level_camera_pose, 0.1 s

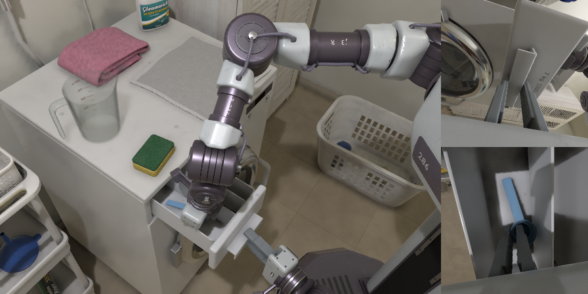R -17 846 469, -12 98 18, 46 -10 88, 9. L 104 846 432, -67 0 75, 0 -100 0, 24. Camera 860, 4 77 64, 100 -5 0
R496711367488598518546490588009 L526712358433500575500400500024

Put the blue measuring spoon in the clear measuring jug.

R496708366488598518546490588000 L525712358433500574500400500001
